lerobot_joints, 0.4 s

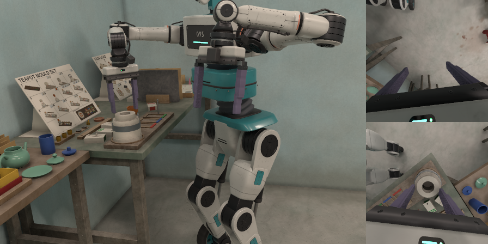R joints 96 27 -95 96 -85 87 -18, 463 -91 145, 0 0 -100, 100 -6 0, 81. L joints 136 83 -120 116 -88 94 -134, 405 422 233, 20 6 -98, -26 97 0, 128. Torso joints 364. Base. Camera 1024 1227 496, -51 -81 -29, -84 55 -6
{"right_j1.pos": 96.3, "right_j2.pos": 26.7, "right_j3.pos": -95.4, "right_j4.pos": 95.7, "right_j5.pos": -84.8, "right_j6.pos": 86.9, "right_j7.pos": -17.9, "right_grip.pos": 64, "left_j1.pos": 135.5, "left_j2.pos": 83.2, "left_j3.pos": -119.6, "left_j4.pos": 115.7, "left_j5.pos": -87.6, "left_j6.pos": 93.6, "left_j7.pos": -134.0, "left_grip.pos": 100, "t1.pos": 363.7, "forward.pos": 0.0, "left.pos": 0.0, "turn_left.pos": 0.0}

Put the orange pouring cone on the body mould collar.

{"right_j1.pos": 97.4, "right_j2.pos": 41.9, "right_j3.pos": -94.9, "right_j4.pos": 110.0, "right_j5.pos": -84.8, "right_j6.pos": 88.1, "right_j7.pos": -17.5, "right_grip.pos": 63, "left_j1.pos": 135.5, "left_j2.pos": 83.2, "left_j3.pos": -119.6, "left_j4.pos": 115.6, "left_j5.pos": -87.6, "left_j6.pos": 93.6, "left_j7.pos": -134.1, "left_grip.pos": 100, "t1.pos": 363.7, "forward.pos": 0.0, "left.pos": 0.0, "turn_left.pos": 0.0}
